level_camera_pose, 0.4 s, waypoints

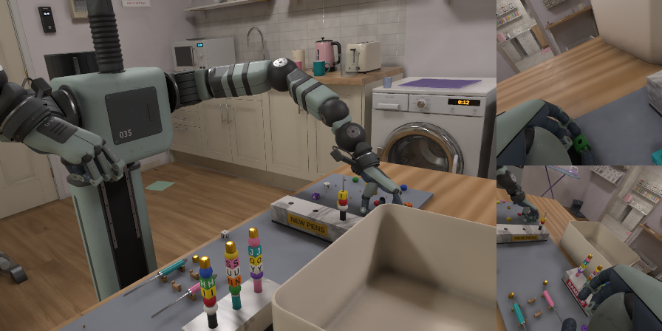R -233 189 533, 11 94 33, 95 0 -31, 16, tips 14 19 90, 14 59 92, 5 36 63, -8 34 55. L 255 401 750, -24 91 -35, -84 -1 54, 13, tips 14 -21 90, 14 -58 91, 5 -36 63, -8 -34 55. Base. Camera 410, -3 32 95, 100 8 0
R442547383511594533595500469016t500500500i500500500m500500500r500500500 L564600437476591465416499554013t500500500i500500500m500500500r500500500 B500500500

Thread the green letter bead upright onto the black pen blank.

Rr500500499 L564601437477591465416499554009t500495500i500504500
